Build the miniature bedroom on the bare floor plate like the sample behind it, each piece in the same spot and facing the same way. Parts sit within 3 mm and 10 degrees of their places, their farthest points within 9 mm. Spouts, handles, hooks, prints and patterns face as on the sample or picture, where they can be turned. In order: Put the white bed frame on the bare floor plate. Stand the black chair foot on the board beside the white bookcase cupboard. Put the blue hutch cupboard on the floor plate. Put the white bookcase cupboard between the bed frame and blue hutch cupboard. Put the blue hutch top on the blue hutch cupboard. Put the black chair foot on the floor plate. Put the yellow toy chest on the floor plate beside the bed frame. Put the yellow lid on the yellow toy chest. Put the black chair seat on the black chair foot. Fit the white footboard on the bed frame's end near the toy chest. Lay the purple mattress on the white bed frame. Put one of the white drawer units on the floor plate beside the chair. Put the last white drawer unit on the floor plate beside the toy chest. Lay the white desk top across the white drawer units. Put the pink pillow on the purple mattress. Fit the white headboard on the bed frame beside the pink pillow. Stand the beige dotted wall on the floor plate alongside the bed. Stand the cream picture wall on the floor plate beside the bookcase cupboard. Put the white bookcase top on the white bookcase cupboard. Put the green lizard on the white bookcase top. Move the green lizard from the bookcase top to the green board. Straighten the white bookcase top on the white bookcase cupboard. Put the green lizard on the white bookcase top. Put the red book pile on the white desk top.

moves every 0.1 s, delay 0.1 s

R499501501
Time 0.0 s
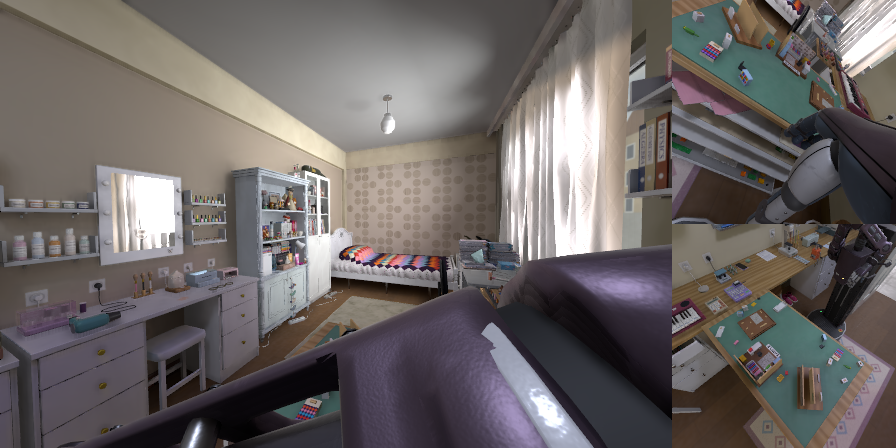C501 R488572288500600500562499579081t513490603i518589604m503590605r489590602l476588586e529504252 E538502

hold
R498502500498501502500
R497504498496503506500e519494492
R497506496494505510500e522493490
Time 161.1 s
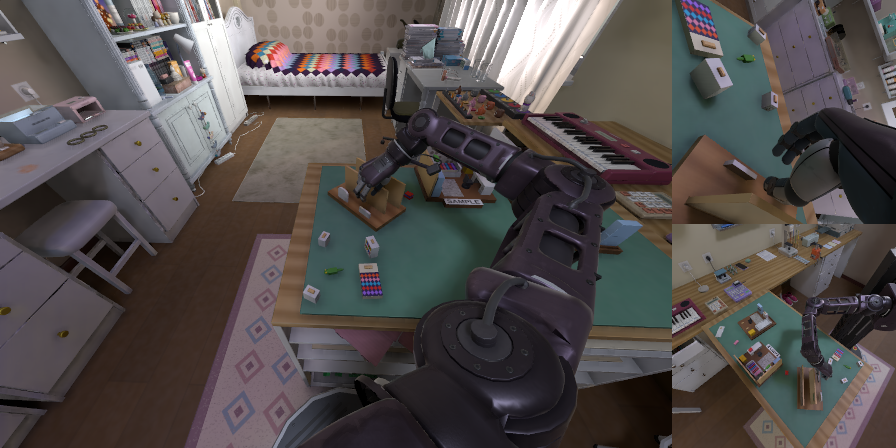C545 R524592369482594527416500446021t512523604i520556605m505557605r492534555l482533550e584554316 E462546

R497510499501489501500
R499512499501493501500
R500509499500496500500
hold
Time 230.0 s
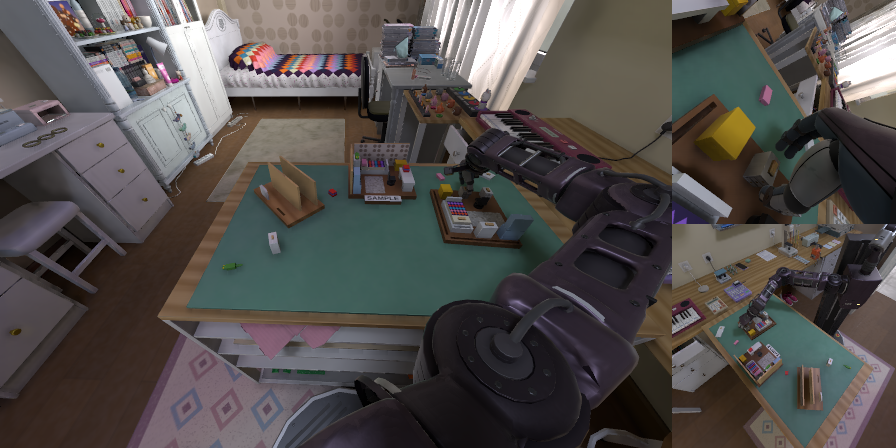C545 R600599388532595497516497599039t512513604i519565606m505564605r491535553l482533548e593550300 E462546

Rr500500501
Rr500500501
R497499499
R497490500
R498481500r500499501
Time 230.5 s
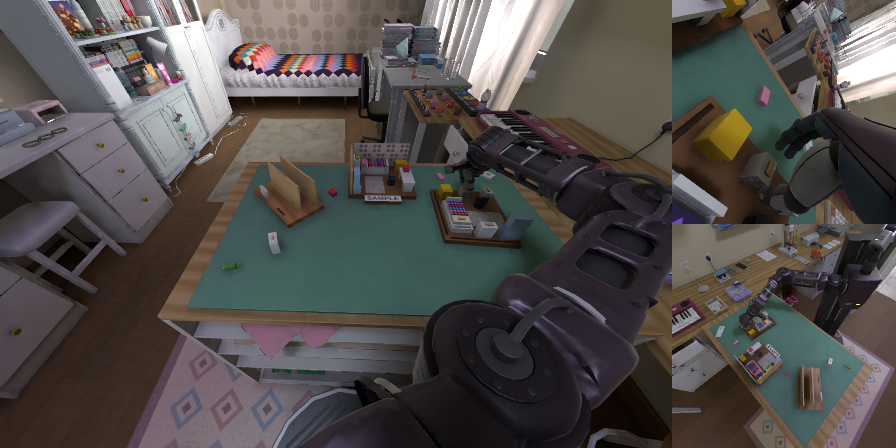C545 R600598388532595497516497599039t512513604i520565606m505564605r492534555l482533550e593550300 E462546

R498478500
R498480499
R497488500
hold
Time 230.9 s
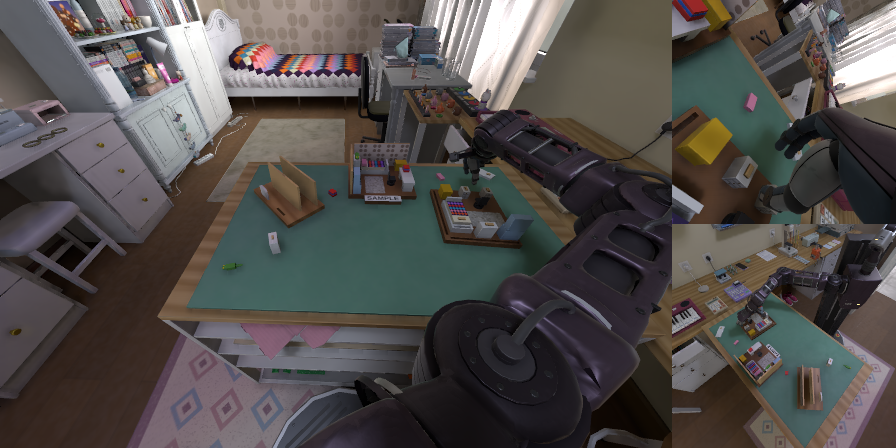C545 R600589388532595497516497599039t512513604i520565606m505564605r492534556l482533550e593549300 E462546

R498501500
hold
hold
hold
B498498500
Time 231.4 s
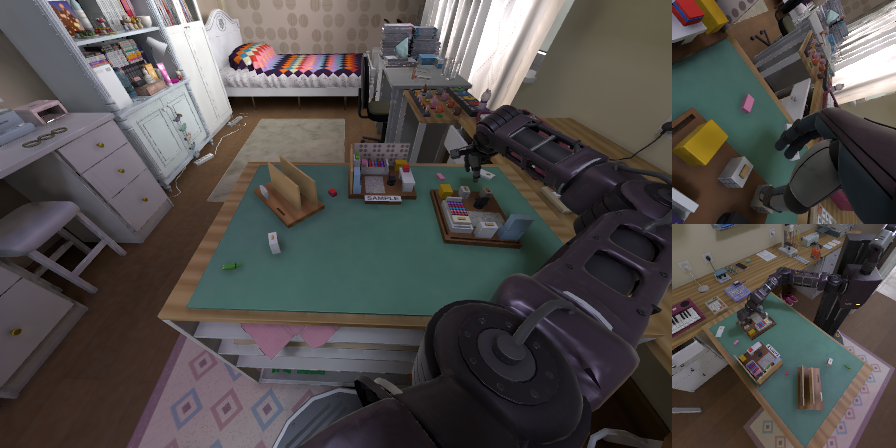C545 R600588388532595497516497599039t512513604i520565606m505564605r492534556l482533550e593549300 E462546

B492491500
B484481500
B476470500
B470462501
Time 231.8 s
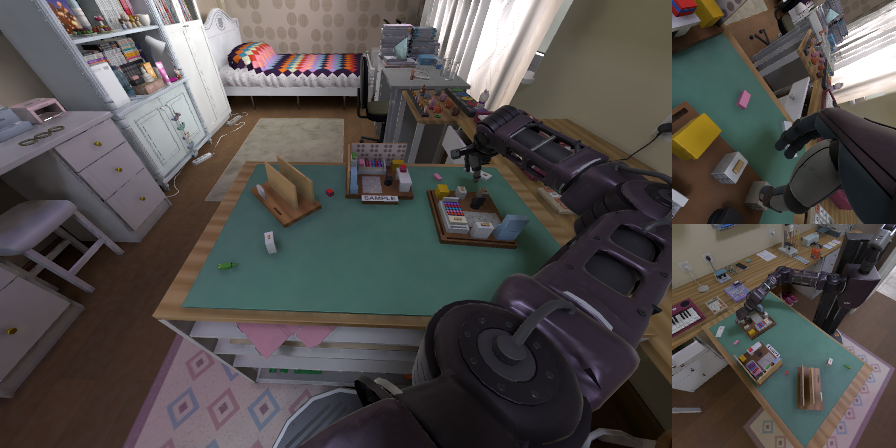C545 R601588388533594497516497599039t512513604i520565606m505564605r492534556l482533550e595549300 E462546

B465456501
B461453500
B459451500
B460452500
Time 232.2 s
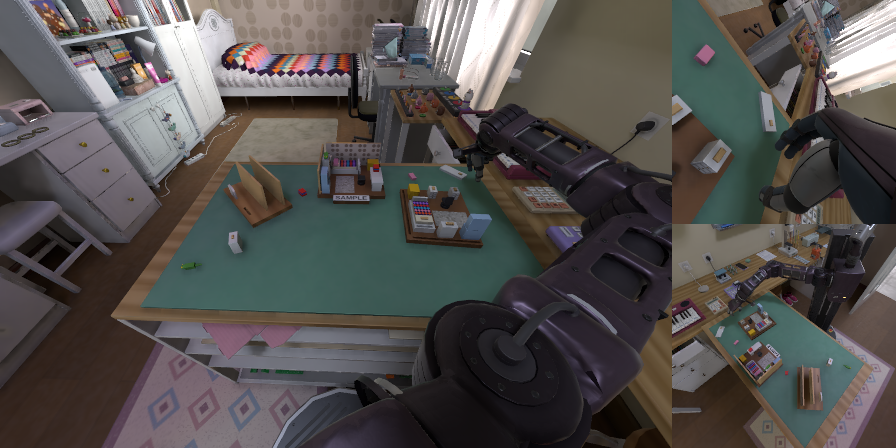C545 R600586387532595498516496599039t512513604i520565606m505564605r492534556l482533550e595549300 E462546

B464456500
B468461500
B475469500
B482477500
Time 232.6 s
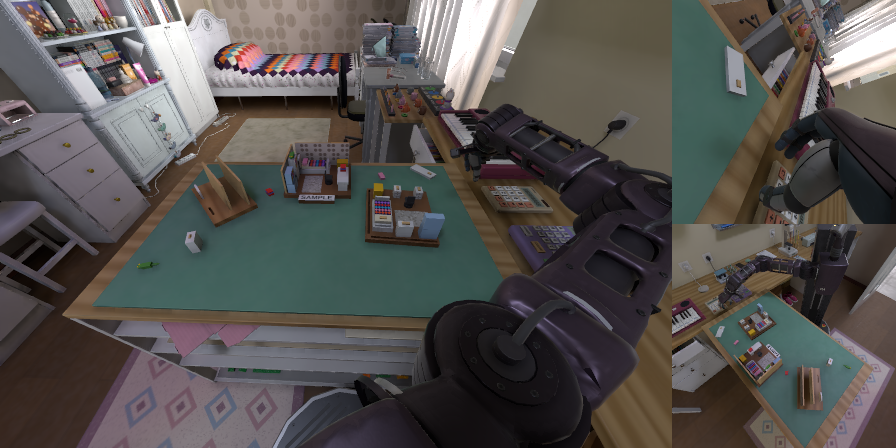C545 R599588388532595497516498599039t512513604i520565606m505564605r492534556l482533550e592549300 E462546

B490488500
hold
hold
hold
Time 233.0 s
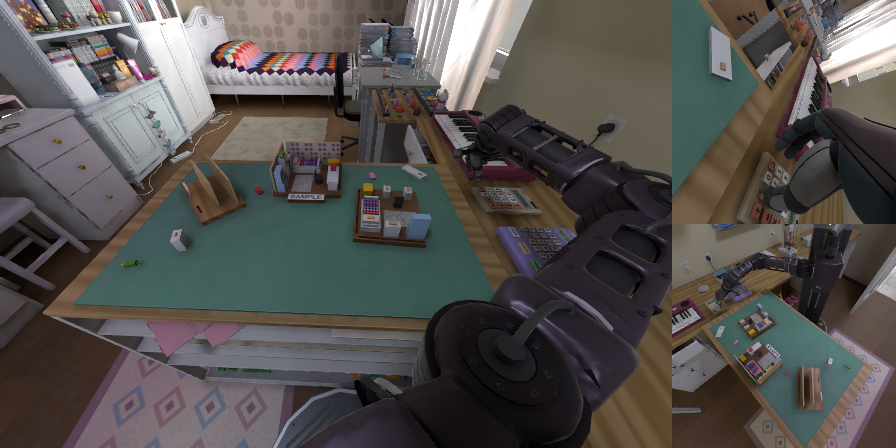C545 R602587387533595497516498599039t512513604i520565606m505564605r492534556l482533550e597548299 E462546

hold
hold
hold
hold
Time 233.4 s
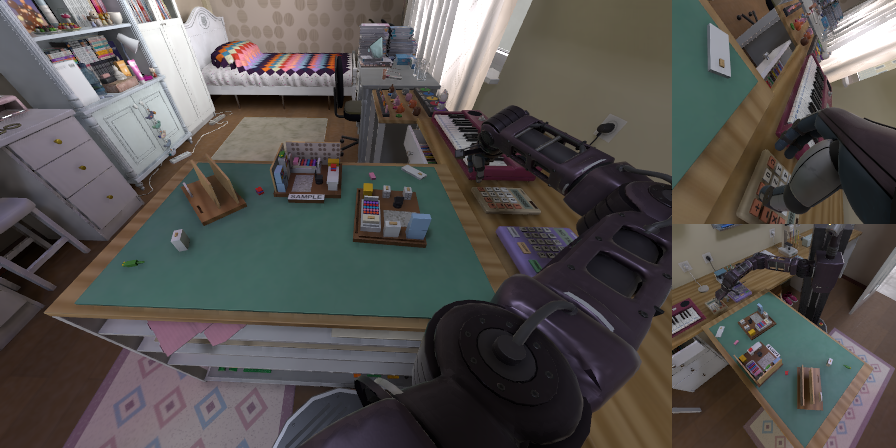C545 R603588387532595497516498599039t512513604i520565606m505564605r492534556l482533550e597548299 E462546

Rt500498501i499503500m500497499
R499500500t500492502i497510501m499486492
Rt500483501i496518500m499475476
Rt500480498i495520498m500476467
Rt500484497i495514497m501488470
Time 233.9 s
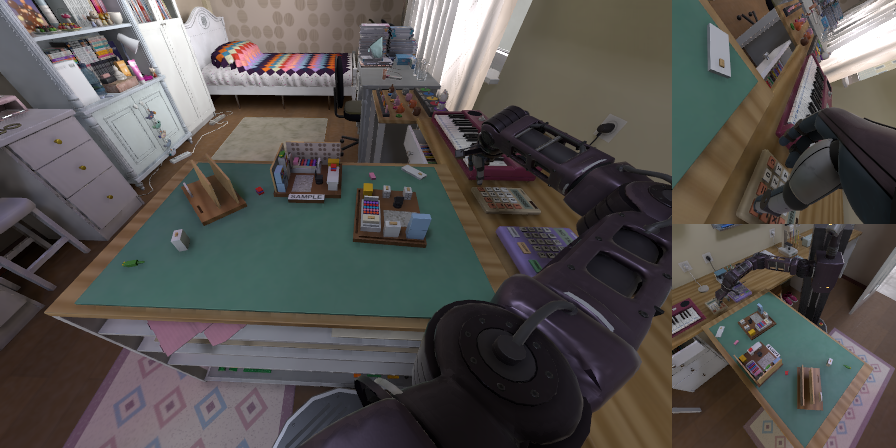C545 R603588387532595497516498599047t512502606i517579607m504544589r492534556l482533550e597548299 E462546

Rm501496481
hold
Rm500499496
Rm500500498
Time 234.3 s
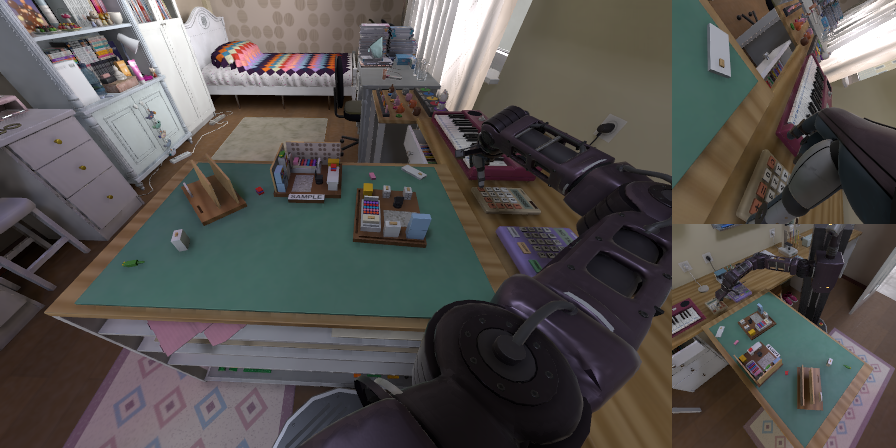C545 R603588387532595497516498599061t512490603i513589604m505536564r492534556l482533550e597548299 E462546

hold
R498500501t501509502i500491502
R495500505500503503500t501517502i500483502
R491501510501506506500t500516501
R488502515502508509500t500505501i500497501
R486503517503510511500t500517499i501484499m500500498r500500498l500500499
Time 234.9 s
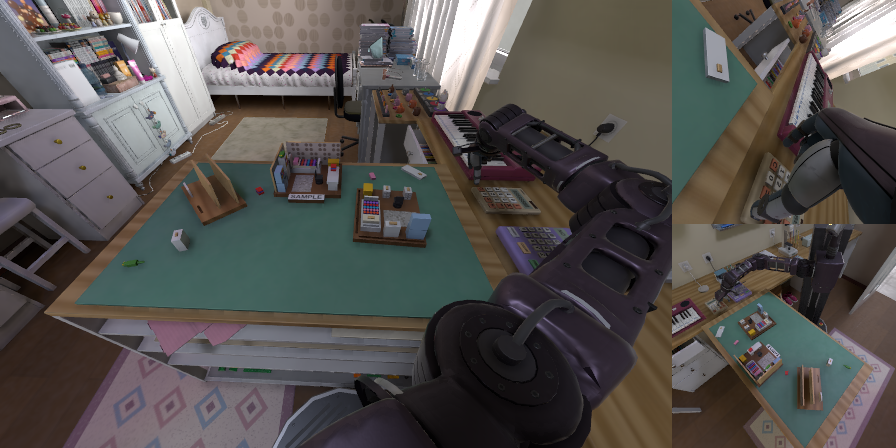C545 R601588390528596496520498598040t513503605i513574606m505537563r492534556l482533550e595549302 E462546

R485503519503511512500t500506500i500498500m500500499r500500499l501500500
R484504520504511512500t501521497i501483498m500500498r500500498l501500499
R483504520505511512500t500495499i499505499m500500501r500500501l500500501
R484504520505511512500t499492500i499505499
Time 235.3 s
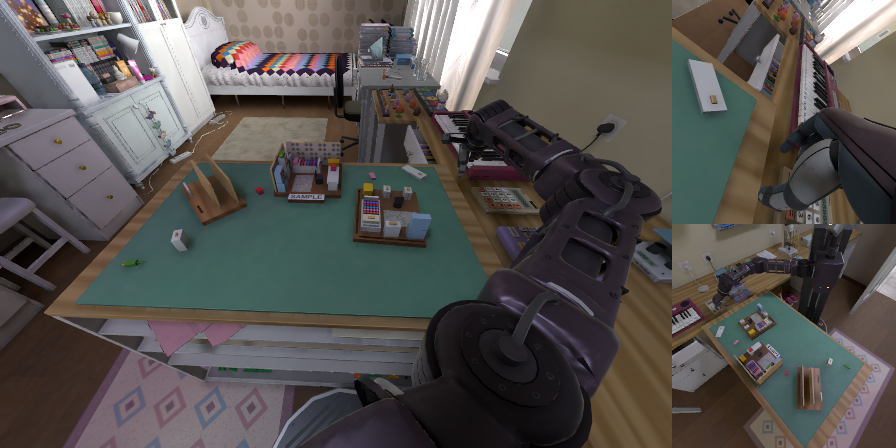C545 R594590399508600499537498593019t513518604i513563606m505537561r492534554l482533549e588550311 E462546

R484504520506511512500t499488501l500500501
R484504520506512511500i500504500
R484504519507512511500
R483504519507511511500
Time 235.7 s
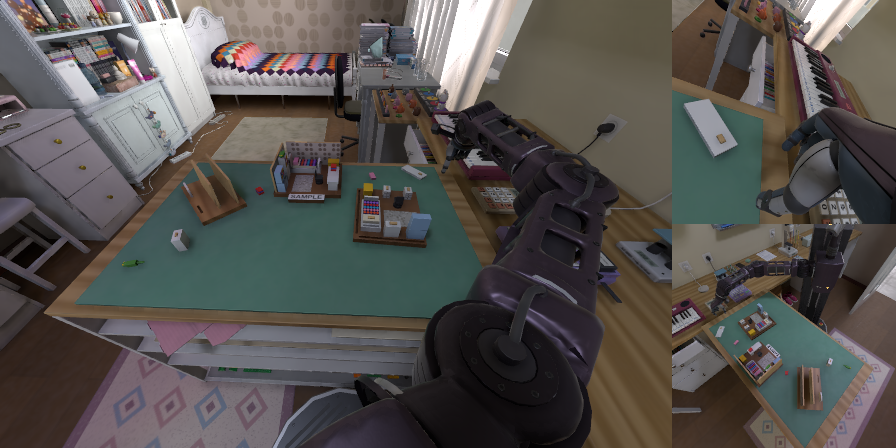C545 R588592407492600506551499586033t512508605i512571605m505537562r492534555l482533550e584551316 E462546

R484505519507511511500
R483506519508512510500
R483506519509512510500
R484508518509511509500
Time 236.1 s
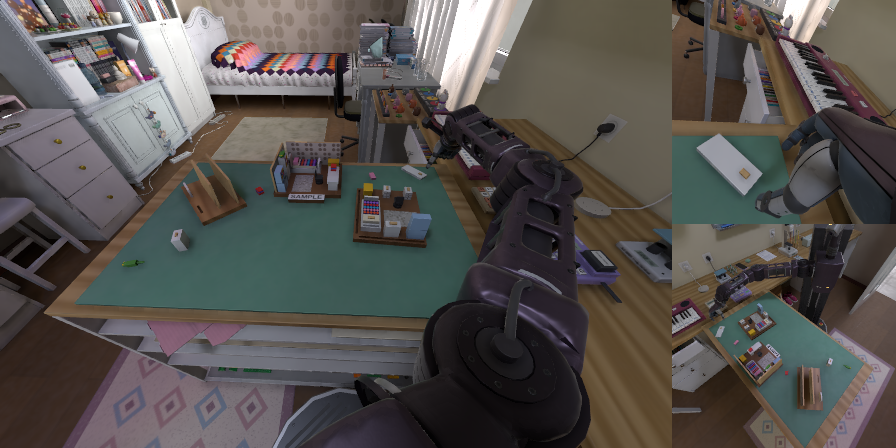C545 R581594416478596519565500576034t512507605i513571605m505537562r492534556l482533550e578553321 E462546

R485510517509511508500
R486513514508509507500
R490517509506507505500
R494519505504504503500
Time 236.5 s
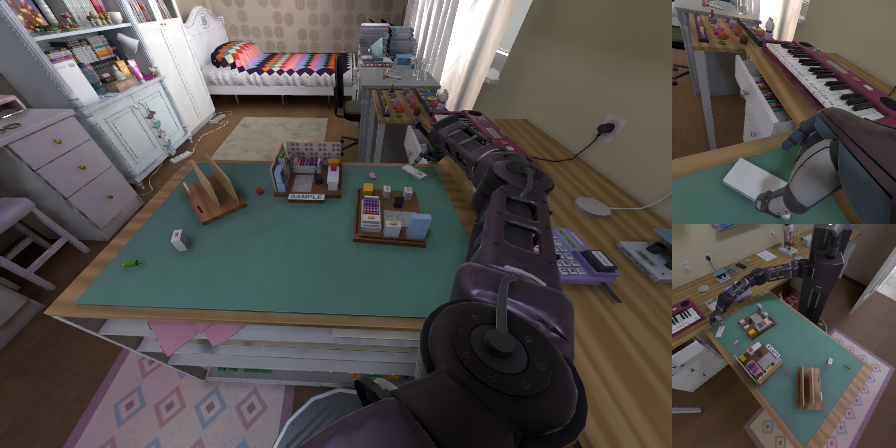C545 R575598423470589535576500565034t512507605i513571605m505537562r492534556l482533550e573556324 E462546

R497512501
hold
R499500499500500500500
hold
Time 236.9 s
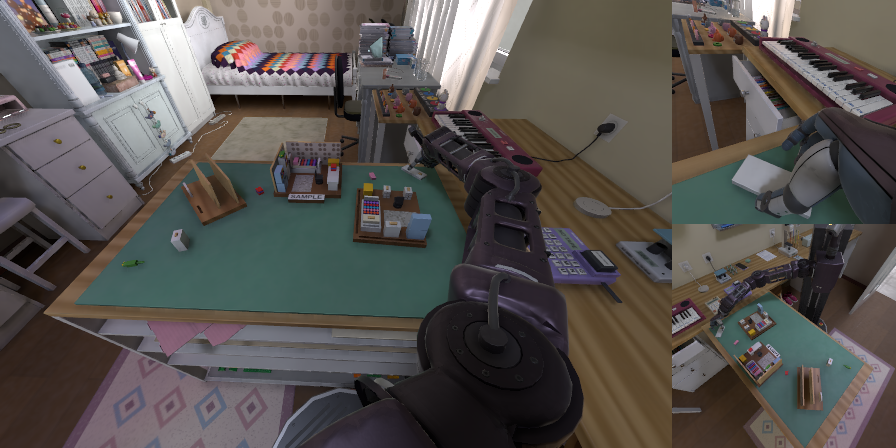C545 R574603425469587539578500562034t512507605i513571605m505537562r492534556l482533550e571558325 E462546

hold
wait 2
R499499499
R499498498
hold
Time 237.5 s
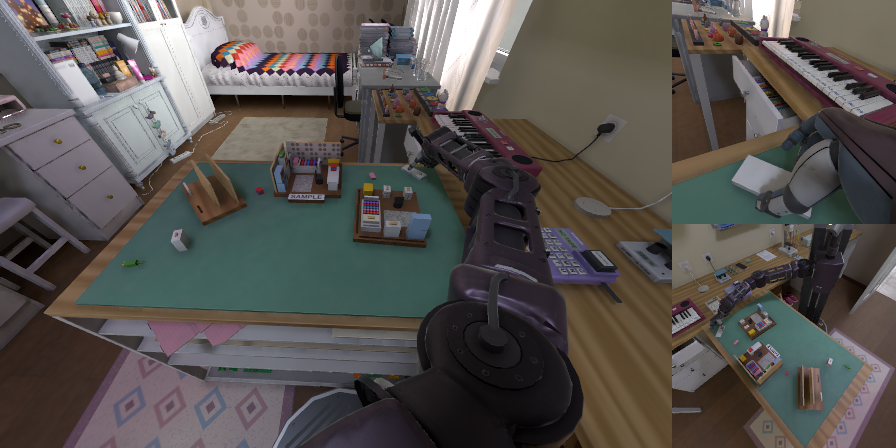C545 R574603425469587539578500562034t512507605i513571605m505537562r492534556l482533550e571558325 E462546

hold
hold
R498507499500501499500
R498514498501502499500
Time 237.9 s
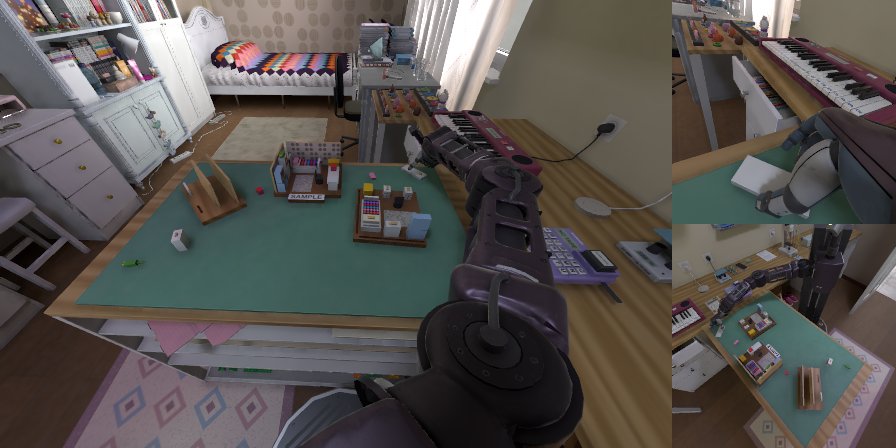C545 R574603425469587539578500562034t512507605i513571605m505537562r492534556l482533550e571558325 E462546

R498517498
R499514498
R498508499
R498502499
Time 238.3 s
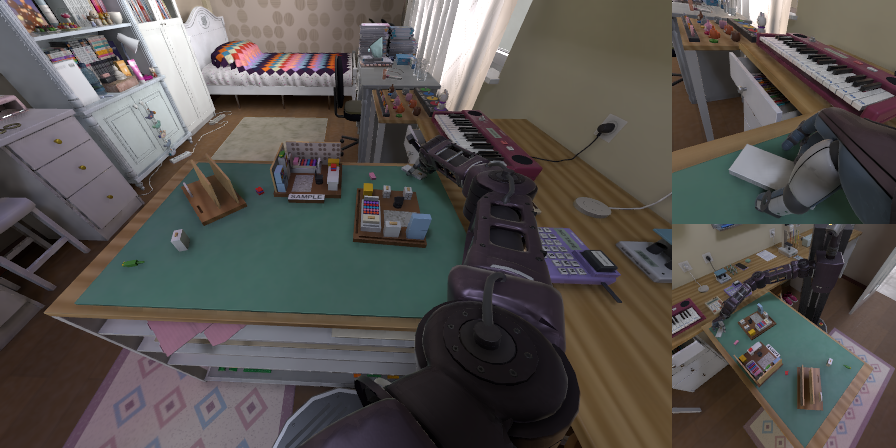C545 R574609425470586540579499561034t512507605i513571605m505537562r492534556l482533550e571560325 E462546

hold
hold
Rt499504500i500495500
hold
Ri500495500
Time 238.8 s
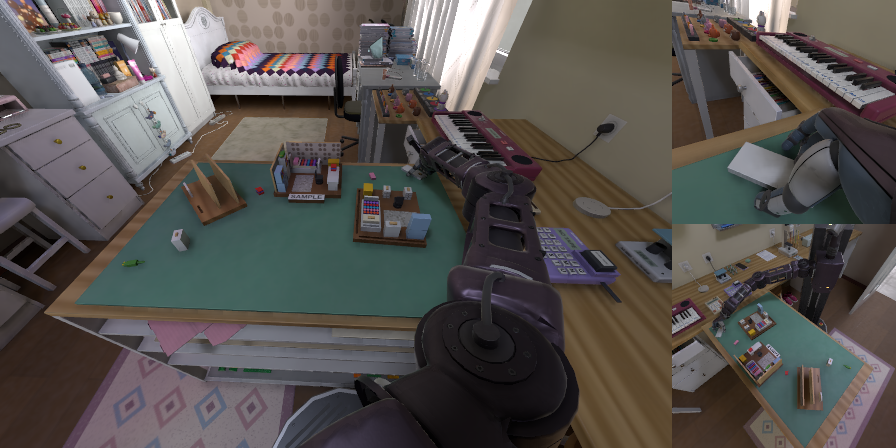C545 R574609425470586540579499561034t513507605i513570605m505537562r492534556l482533550e571560325 E462546

Ri500495500
Ri500495500
Rt499499500i500495500
Ri500495500
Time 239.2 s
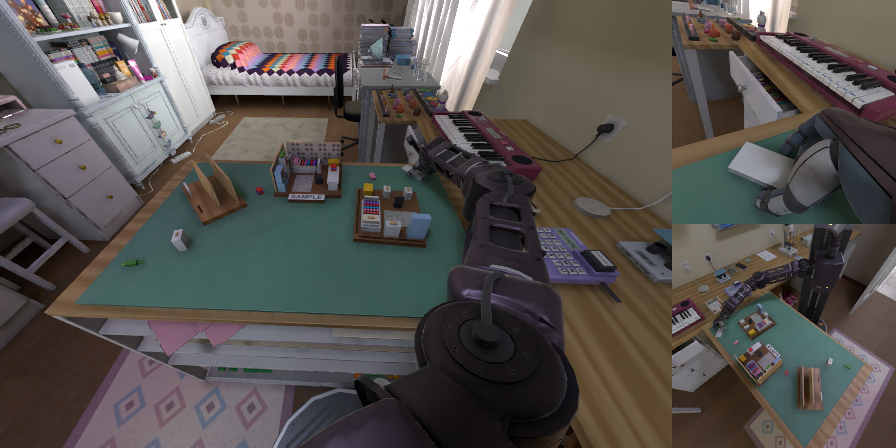C545 R574609425470586540579499561029t513508605i513563605m505537562r492534556l482533550e571560325 E462546

Ri500495500
Ri500495500
Ri500494500
Ri500494500
Ri500493500
Ri500492499
Ri501490499
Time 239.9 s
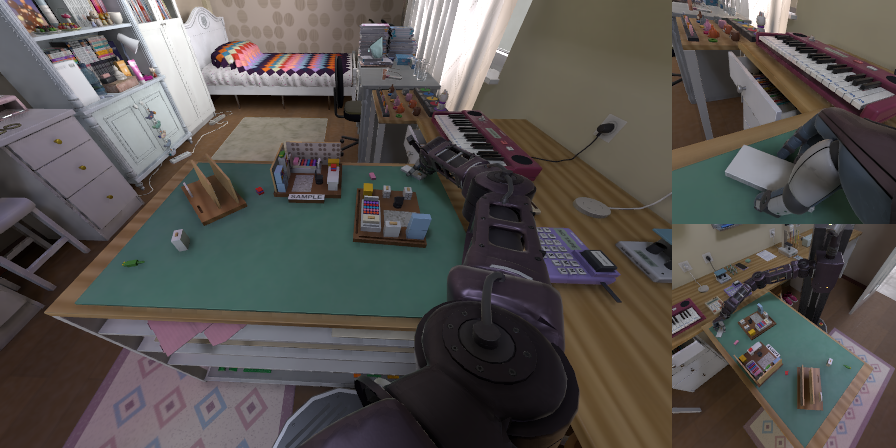C545 R574609425470586541579499561028t513507605i513557606m505537562r492534556l482533550e571560325 E462546

Ri501490499
Ri500497499
Rt500506500i501494498m500500499r500500499l500500499
Rt500511499i501491496m500500497r500500497l501500498
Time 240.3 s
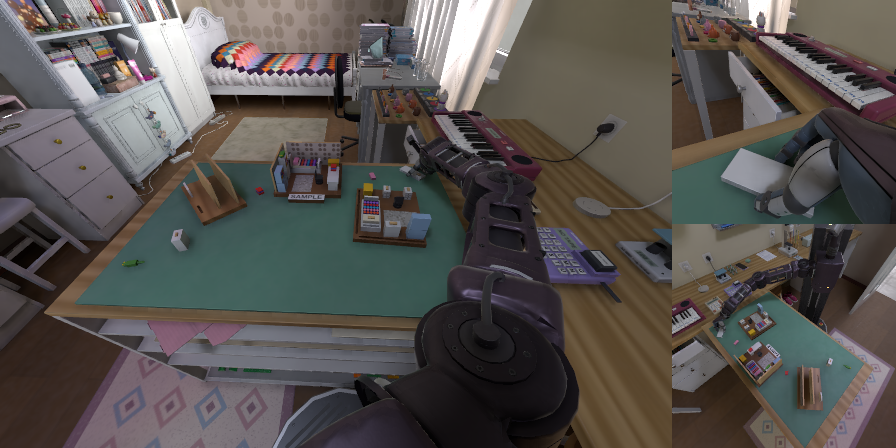C545 R574609425470586541579499561026t513506605i513552606m505537562r492534556l482533550e571560325 E462546

R497499499t500509499i501492497
R497493500t500510499m500500497l501500498
R498490500t500508499i501493498m500500497r500500498l500500498
Rt501506500i501496499r500500498l500500498
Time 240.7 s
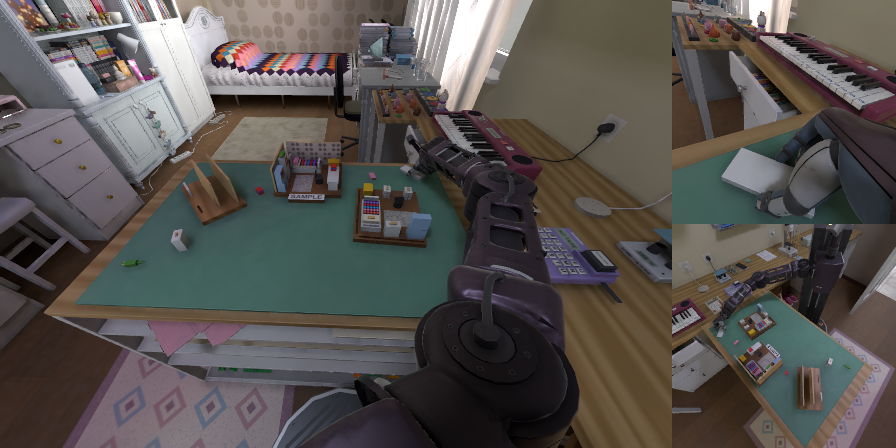C545 R574607425470586540579499561024t513507604i513551605m505537559r492533553l483533548e571560325 E462546

Rm500500498
Rr500501499l500501499
hold
R500499496500501500500
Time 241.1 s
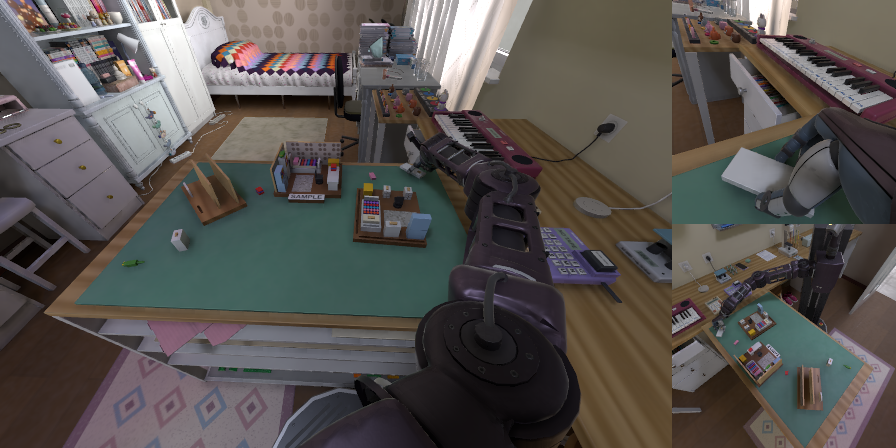C545 R574606425470586540579499561025t513507604i513551605m505537557r492534551l482533546e571559325 E462546

R503499489500504500500
R506499483500506500500
R507499479499507500500
R508499476499508500500
